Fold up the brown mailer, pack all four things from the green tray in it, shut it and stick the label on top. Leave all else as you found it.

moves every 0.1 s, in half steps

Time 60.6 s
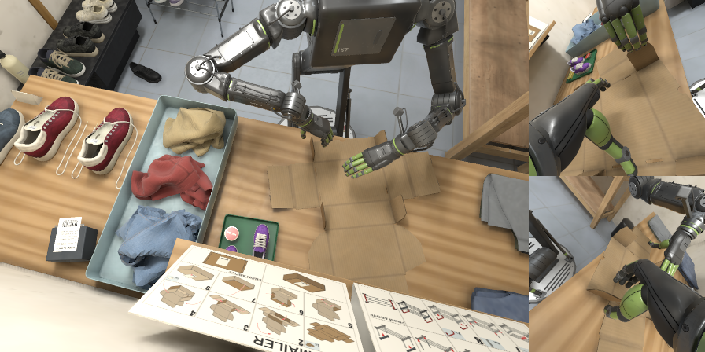C569 R540739379492600495600508501050t515514624i521578626m504581625r487580622l473580610e449684404 L584745354501600501597499526096t515536606i521370607m504369608r488369604l470376584e658726406

R501506504m500496500 L478588469499506496500
R503510503t500504500i500496500m500498500 L490592482
R501514501t500501500i500500499m500498500 L498578491
R501516501i500501500 L501556499500500500500
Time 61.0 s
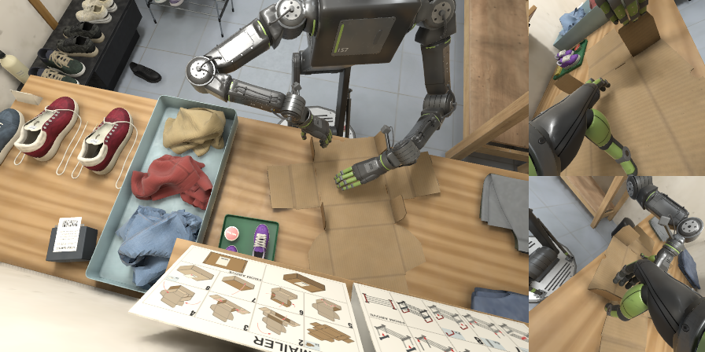C569 R540742380492600495600508501044t515517624i521575625m504578625r487578622l473579609e449685404 L582761350502600501597497524096t515536606i521370607m504369608r488369604l470376584e653729407

R501518501 L501534501
R501520501 L501524501
R501516501 L501514501499500501500
hold
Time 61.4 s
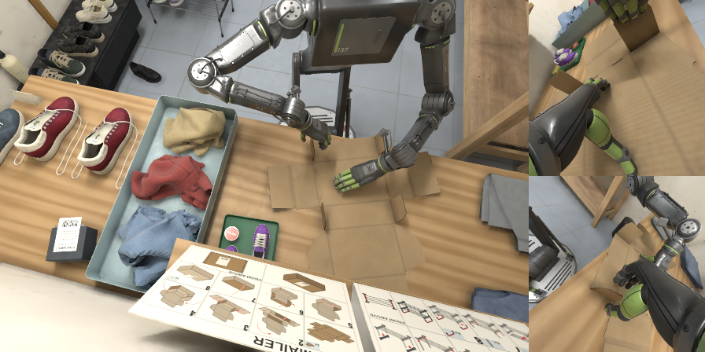C569 R540746380492600495600508501045t515517624i521577626m504577625r487578622l473579609e449686404 L581767350501600500597499524096t515536606i521370607m504369607r488369604l470376584e652731409

hold
Lm499502501
Lm499502502
hold
L503504503
L503510503m499502502
